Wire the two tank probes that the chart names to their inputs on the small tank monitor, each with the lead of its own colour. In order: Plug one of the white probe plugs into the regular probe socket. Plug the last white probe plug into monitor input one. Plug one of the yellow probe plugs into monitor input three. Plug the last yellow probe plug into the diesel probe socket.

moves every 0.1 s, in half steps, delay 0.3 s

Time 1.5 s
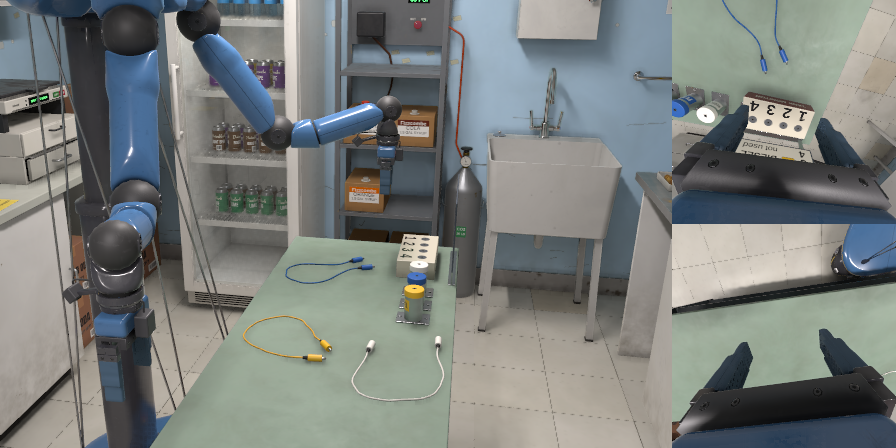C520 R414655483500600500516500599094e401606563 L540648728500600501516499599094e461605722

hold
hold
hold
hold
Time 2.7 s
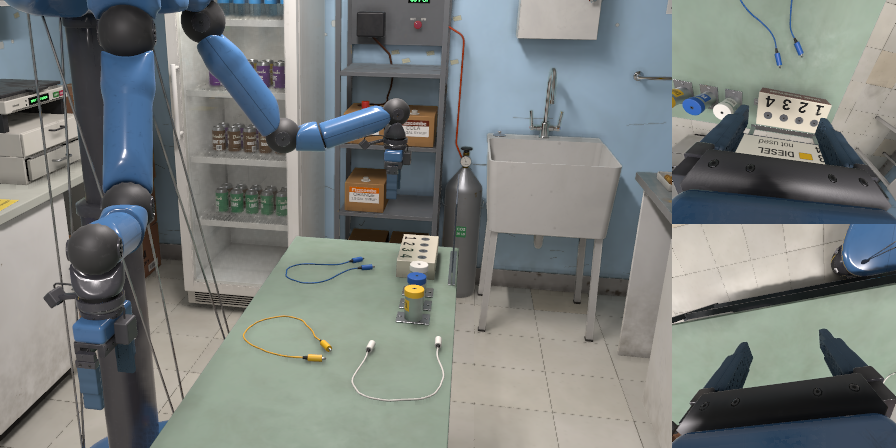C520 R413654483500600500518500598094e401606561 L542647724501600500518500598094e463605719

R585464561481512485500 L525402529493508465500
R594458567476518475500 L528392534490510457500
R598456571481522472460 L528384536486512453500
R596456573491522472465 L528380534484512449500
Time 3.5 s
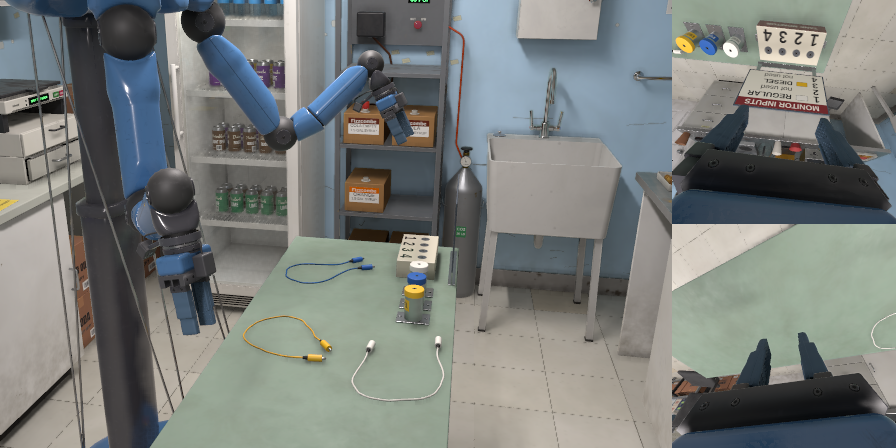C520 R448638509523595478541511590034e404617586 L552604736553583482531500595094e461605729

R600458577519522473500 L522380531487512470500
R597456577523522475500 L520382533490514480500
R597456577529524475500 L518386534494512489500
R597458577531524478500 L517390532498510497500
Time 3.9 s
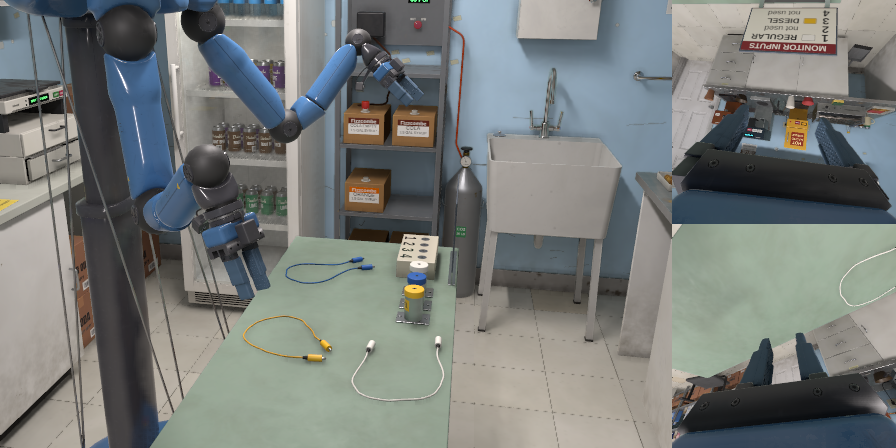C520 R470629525538591483557492582034e407617591 L557577742572561468541500591094e465600739

R598458576534522482500 L516398528500508500500
R597458577538522484500 L514410525500506500500
R597458577541522488500 L509436518500504500500
R596456580542520493500 L504462512
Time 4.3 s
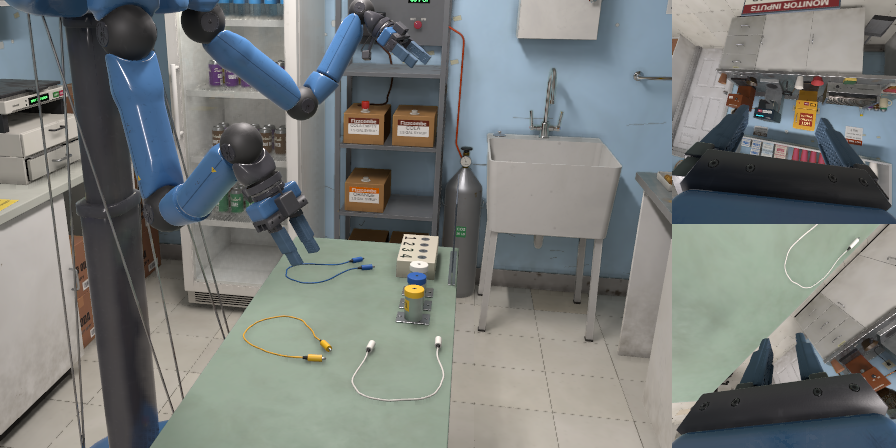C520 R492620542550586494567465565034e414616590 L561553750572557460548500587094e477583750

R595456581543520497500 L502484506
R594458579542520503500 L501494502
R594458579543518507500
R594456579541518511500
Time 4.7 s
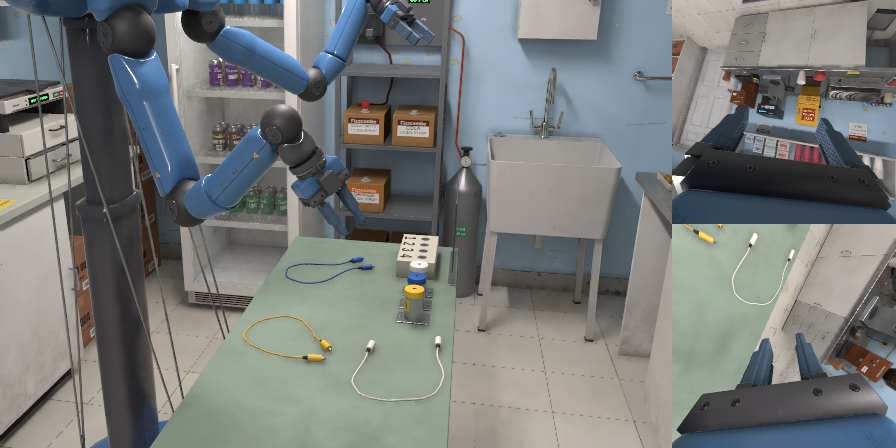C520 R512611560555582512573445539034e427611587 L563543753571557459550500587094e481575754

R591458579540518520500 L499500498500502500500
R586460575541516527500
R571464566539516538500
R559468558535514546500 L500500500
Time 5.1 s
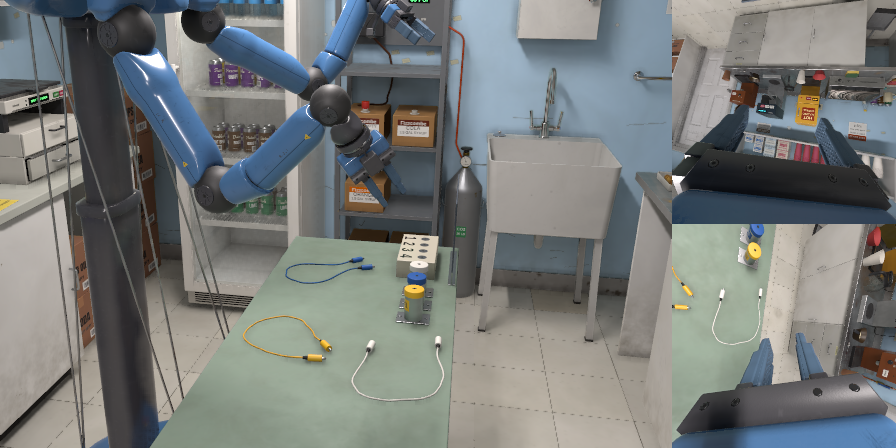C520 R533602578550581530583445511034e444601586 L563543752571557458550500586094e481575754

R552472551529512548500
R548474549527510548500
R548472549520508540500
R552470548512504529500
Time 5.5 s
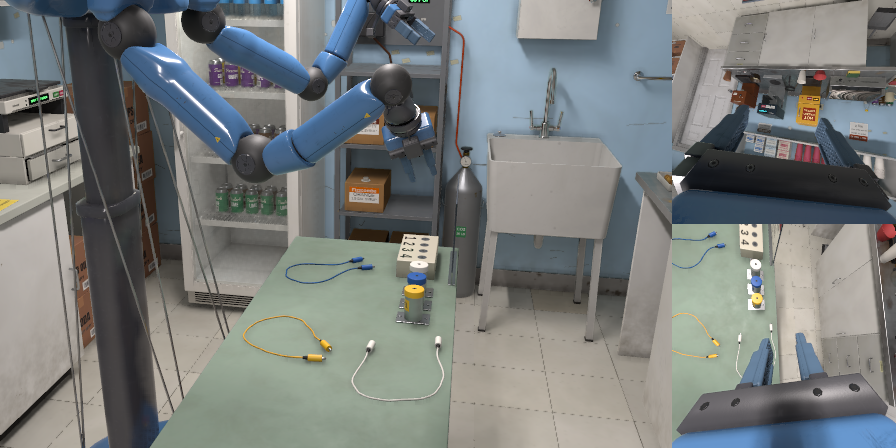C520 R547595592527584548596475490034e464583586 L563543753571557458551500586094e481575754

R545474539507502515500
R531482527502502506500
R515492513
R505496504 L497498500
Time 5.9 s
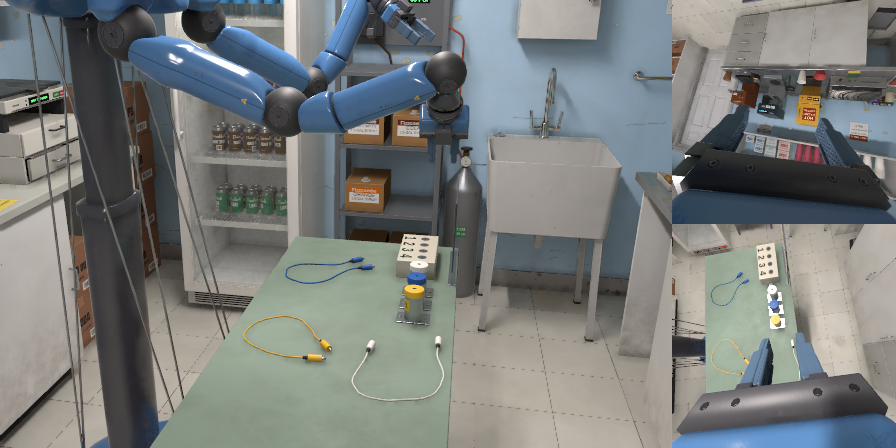C520 R558590602509582557599500485034e477560588 L563543752570557458551500586094e481575754

hold
hold
hold
hold
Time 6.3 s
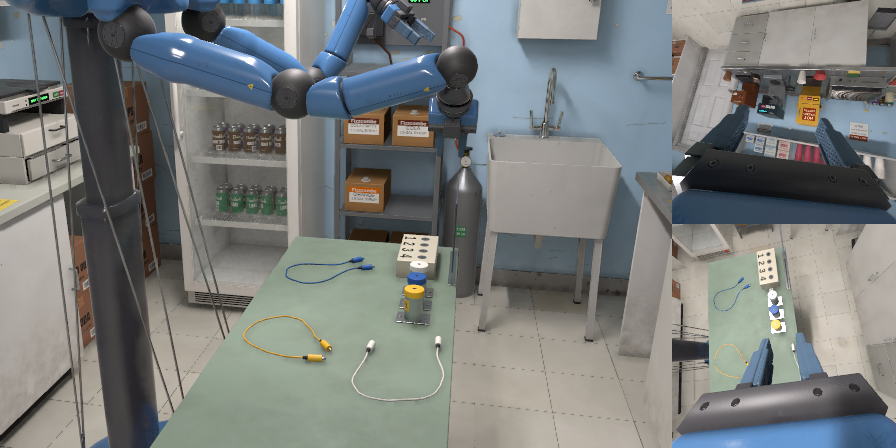C520 R560588604509582556599501484034e478556589 L563543753570557458551500586094e481575754

hold
hold
R500502500 L499502498
R499508498e500508500 L499508498e500512500
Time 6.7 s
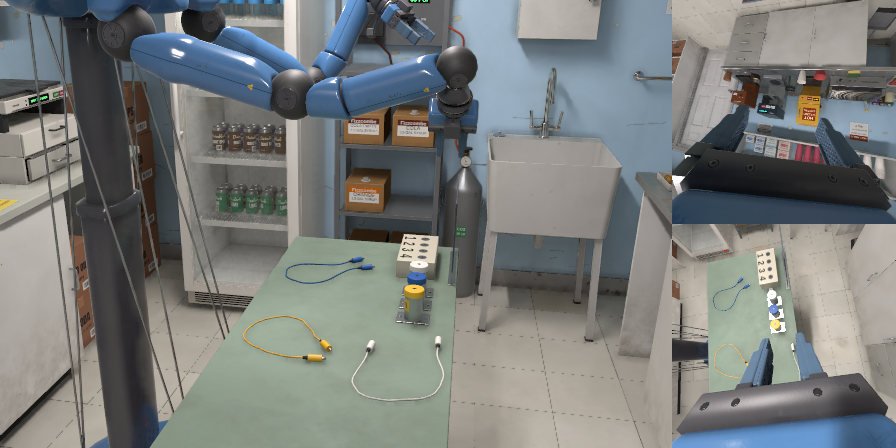C520 R560589604509582556599500484034e478556589 L563543753570557458551500586094e481575754

R499516498e500518500 L499516498e500518500
R500522500e500524500 L500522500e500524500
R500528500e500528500 L500528500e500528500
R498534501e500534500 L498534501e500536500
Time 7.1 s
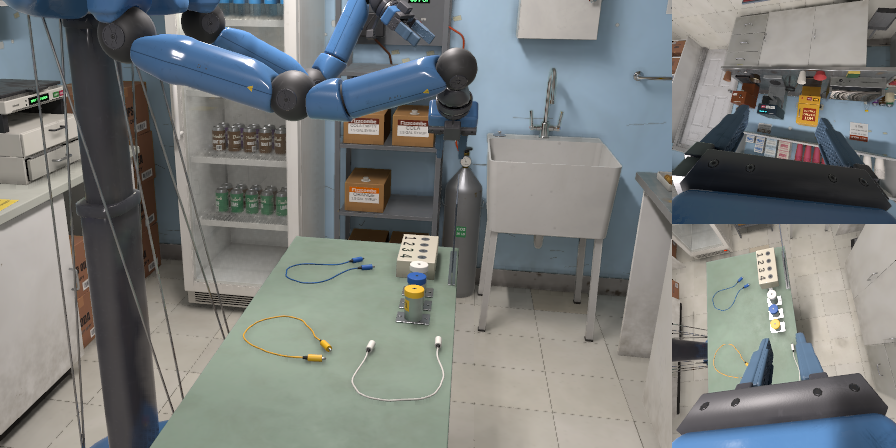C520 R560591604509582556599500484034e478558589 L563545752571557458551500586094e481577754

R498540501e500538500 L498538501e500540500
R500544500e500540500 L500544500e499544498
R500546500e500542500 L500546500e498546497
R500544500e500542500 L500544500e499544498
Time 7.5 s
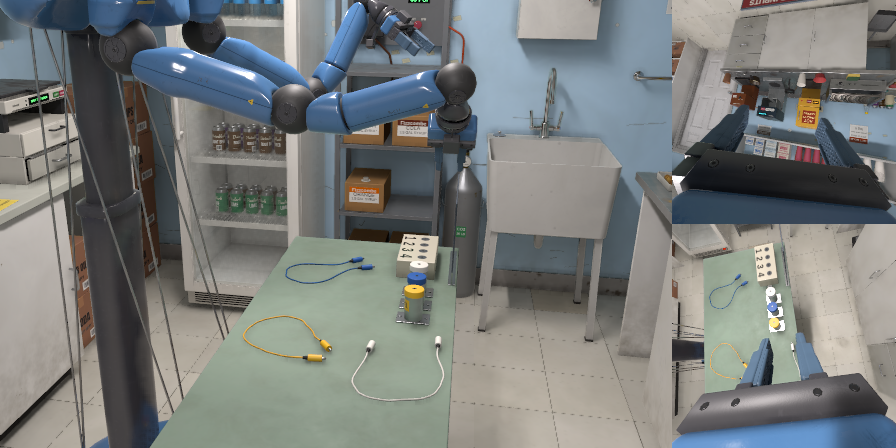C520 R560600604509582556599500484034e478566589 L563554753571557458551500586094e481585754

R500542500e500542500 L500540500e500542500
R499538498e500542500 L498538501e500540500
R497536500e500540500 L497538500e500540500
R498538501e500538500 L499538498e499540498
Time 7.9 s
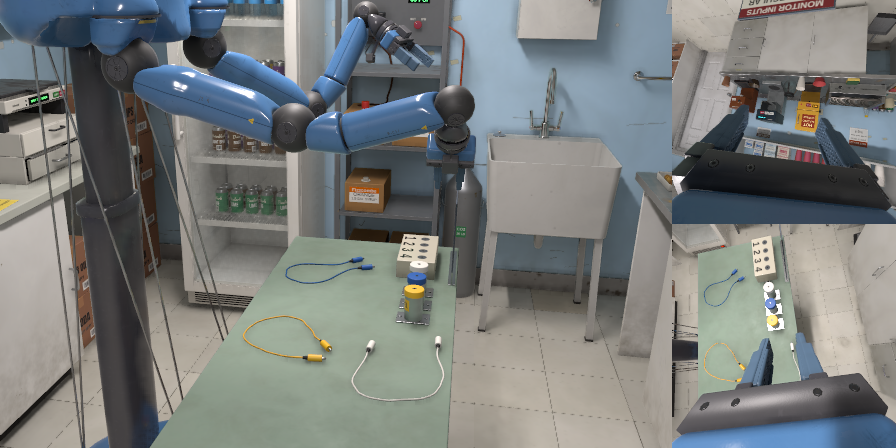C520 R560609604509582556599500484034e478575589 L563563753571557458551500586094e481595754

R500538500e500536500 L500536500e502538499
R500538500e500538500 L500538500e500540500
R500536500e500538500 L500538500e500540500
R500536500e500538500 L500536500e500538500
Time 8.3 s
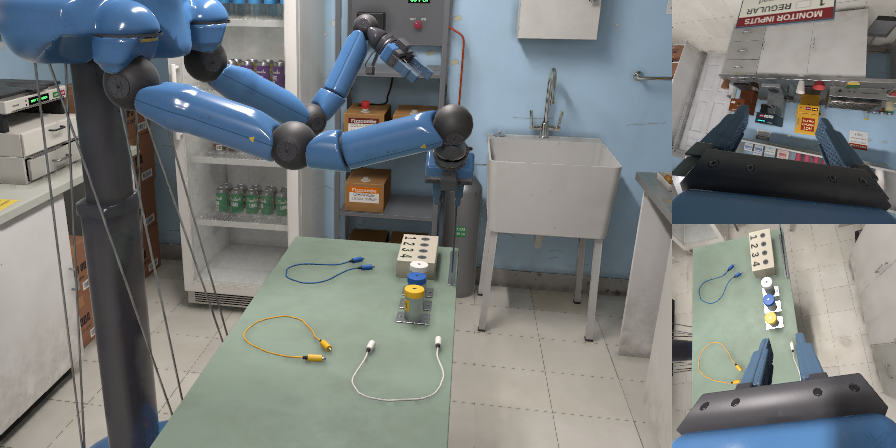C520 R560618604509582556599500484034e478584589 L563572753571557458551500586094e481603754

R500538500e500540500 L498538501e500540500
R497542500e500542500 L497542500e499544498
R497538500e500540500 L497536500e500540500
R500536500e500536500 L500534500e502536499
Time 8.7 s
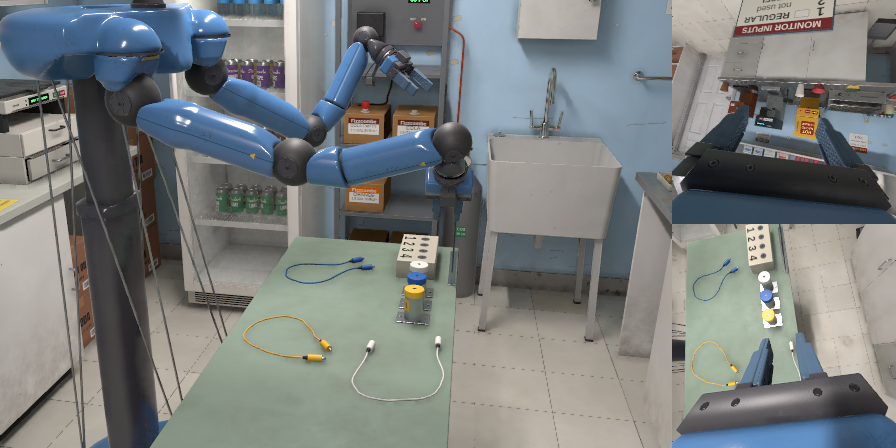C520 R560626604509582556599500484034e478593589 L563581753571557458551500586094e481612754

R500536500e500536500 L500536500e500538500
R500536500e500538500 L500538500e500540500
R500540500e500540500 L500542500e500542500
R500542500e500540500 L500540500e500542500
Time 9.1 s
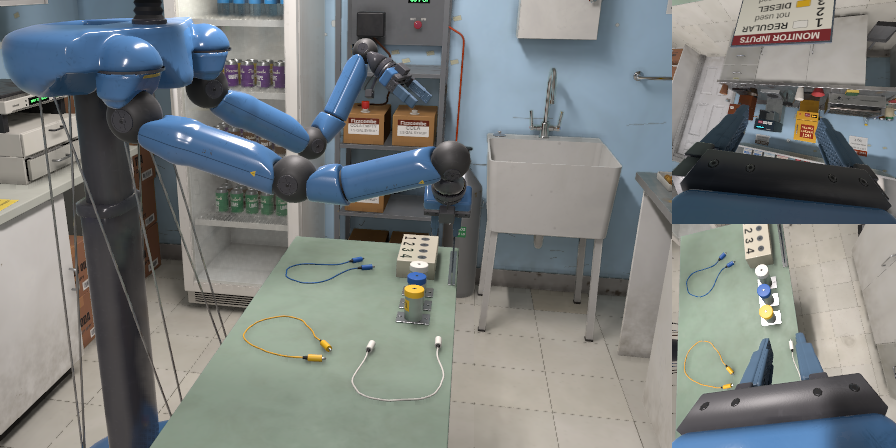C520 R560635604509582556599500484034e478601589 L563590753571557458551500586094e481621754

R499540498e500540500 L499538498e500540500
R497536500e500540500 L497536500e500540500
R498536501e500538500 L498536501e500538500
R498538501e500538500 L498536501e500538500
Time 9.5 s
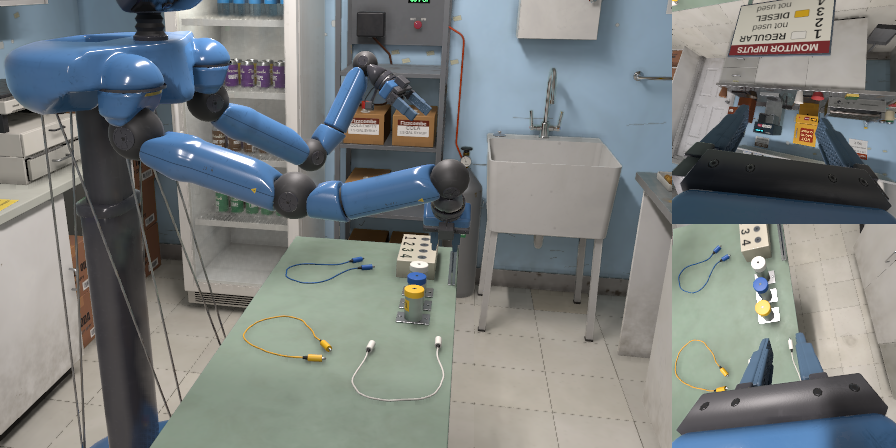C520 R560644604509582556599500484034e478610589 L563599753571557458551500586094e481630754

R500536500e500536500 L500536500e500538500
R500536500e500536500 L500538500e502538499
R500536500e500536500 L500536500e502538499
R499538498e500538500 L500538500e500540500
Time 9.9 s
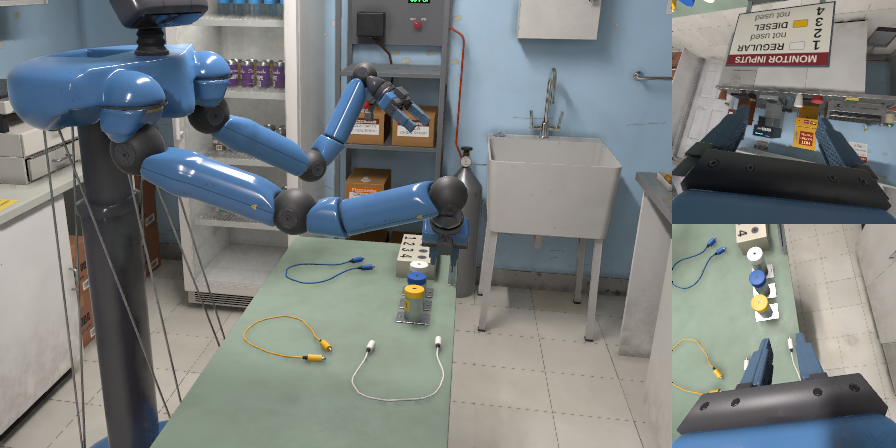C520 R560652604509582556599500484034e478619589 L563607753571557458551500586094e481638754

R499536498e500538500 L499536498e500540500
R500538500e500538500 L499538498e500540500
R500538500e500538500 L500538500e500540500
R498538501e500540500 L498538501e500540500
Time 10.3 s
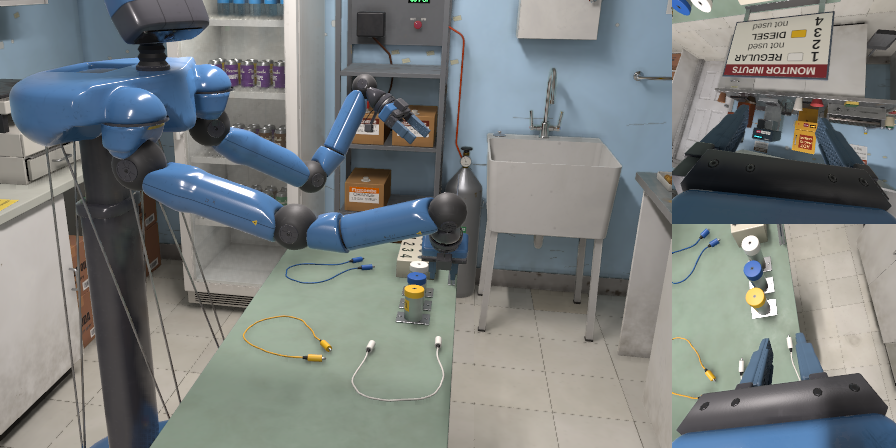C520 R560661604509582556599500484034e478627589 L563616753571557458551500586094e481647754

R498540501e500540500 L498540501e500540500
R500538500e500538500 L500538500e500540500
R500538500e500540500 L500538500e500540500
R500538500e500540500 L499538498e500540500
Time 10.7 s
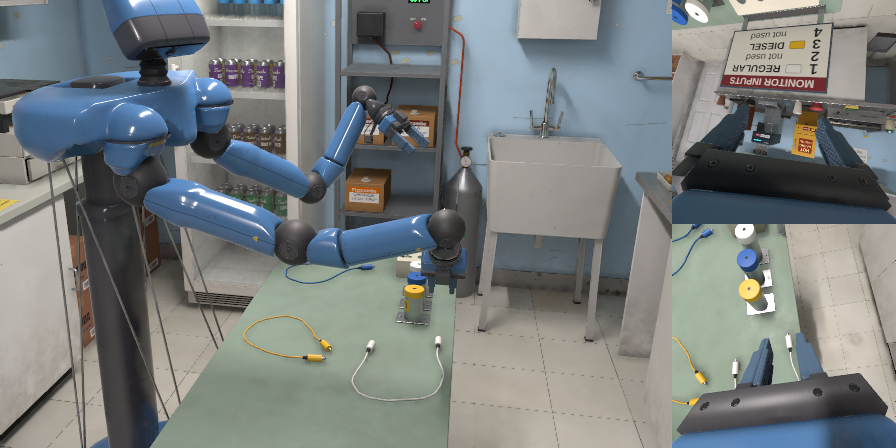C520 R560670604509582556599500484034e478636589 L563625753570557458551500586094e481656754

R499540498e500540500 L499540498e500542500
R499540498e500540500 L500540500e500542500
R498540501e500540500 L498538501e500540500
R498534501e500538500 L498534501e501536502
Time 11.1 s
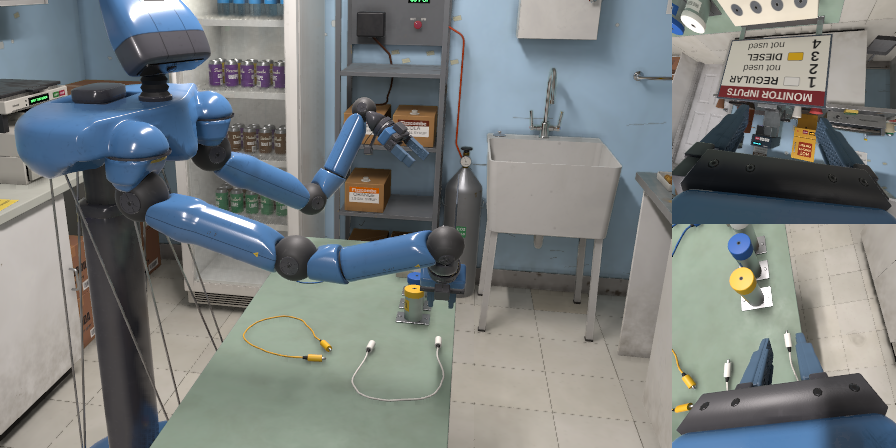C520 R560679604509582556599500484034e478645589 L563633752570557458551500586094e481665754

R500528500e502534499 L500528500e504532502
R500520500e502526499 L500520500e504524502
R500514500e500518500 L499514498e503516500
R499508498 L497508500
